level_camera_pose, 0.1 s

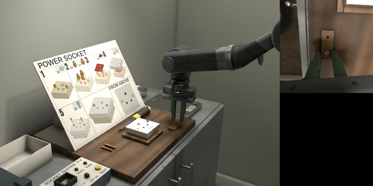R 144 492 1029, 0 100 0, -91 0 41, 21. Camera 550, 0 36 93, 100 -1 0
R536623507500600500409500541021

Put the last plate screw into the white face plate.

R536624507
